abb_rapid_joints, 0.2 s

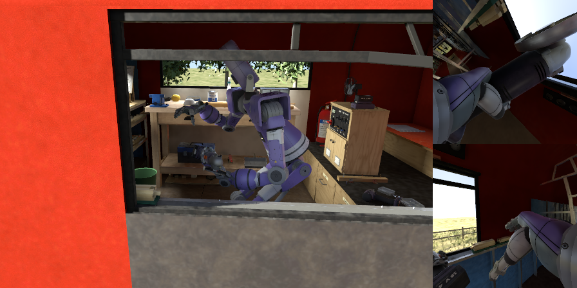R joints 25 50 24 131 102 -47 6, 445 -192 970, 21 79 -57, 81 18 55, 96, tips 15 -12 123, 21 106 124, 4 106 125, -13 107 122. L joints 26 18 -39 99 36 73 132, 386 120 881, 1 0 100, -99 -10 1, 0, tips 19 -41 117, 23 -68 122, 4 -31 96, -8 -31 95. Torso joints 298. Base. Camera 738 1429 1293, -27 -92 -28, -96 28 1
T_ROB_R: MoveAbsJ [25.5,50.4,23.8,130.7,102.1,-47.2,5.5], vmax, fine, tool0;
T_ROB_R: g_MoveTo 96.0;
T_ROB_R: Set_thumb [15.0,-12.1,123.0];
T_ROB_R: Set_index [21.1,105.7,124.2];
T_ROB_R: Set_middle [4.0,106.4,125.3];
T_ROB_R: Set_ring [-12.5,106.7,121.6];
T_ROB_L: MoveAbsJ [26.1,17.8,-38.9,98.7,35.6,73.3,131.9], vmax, fine, tool0;
T_ROB_L: g_MoveTo 0.0;
T_ROB_L: Set_thumb [18.6,-41.2,116.5];
T_ROB_L: Set_index [23.1,-68.5,122.3];
T_ROB_L: Set_middle [3.8,-30.6,96.0];
T_ROB_L: Set_ring [-7.6,-30.8,95.4];
Set_torso [298.2];
Set_base [0.0,0.0,0.0];

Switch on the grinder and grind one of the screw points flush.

T_ROB_R: MoveAbsJ [25.3,50.3,24.0,130.8,102.2,-47.3,5.5], vmax, fine, tool0;
T_ROB_R: Set_thumb [14.9,-12.0,123.1];
T_ROB_R: Set_index [21.1,105.6,124.3];
T_ROB_R: Set_ring [-12.6,106.7,121.6];
T_ROB_L: MoveAbsJ [25.8,18.1,-38.7,100.2,35.7,72.3,131.3], vmax, fine, tool0;
T_ROB_L: Set_thumb [20.1,-63.1,107.3];
T_ROB_L: Set_index [23.0,-62.7,121.6];
T_ROB_L: Set_middle [3.0,-25.6,90.6];
T_ROB_L: Set_ring [-6.3,-26.5,91.2];
Set_base [-2.5,8.0,-3.8];
